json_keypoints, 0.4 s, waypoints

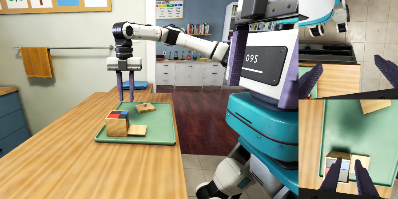R 530 -187 139, 1 0 -100, -98 18 -1, 32. L 262 172 269, 0 0 -100, 0 100 0, 128. Base. Camera 493 442 350, -9 -94 -33, -100 10 -1
{"right": {"points": [529.3, -186.5, 259.5, 556.0, -191.3, 139.7, 504.6, -182.0, 139.2]}, "left": {"points": [262.6, 171.8, 388.6, 262.4, 245.7, 268.6, 262.5, 97.7, 268.6]}, "base": [0.0, 0.0, 0.000]}

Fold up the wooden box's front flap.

{"right": {"points": [456.4, -139.9, 229.0, 482.3, -144.8, 109.1, 430.9, -135.6, 109.0]}, "left": {"points": [262.4, 171.8, 388.8, 262.4, 245.8, 268.8, 262.4, 97.8, 268.8]}, "base": [-0.1, 0.0, 0.000]}
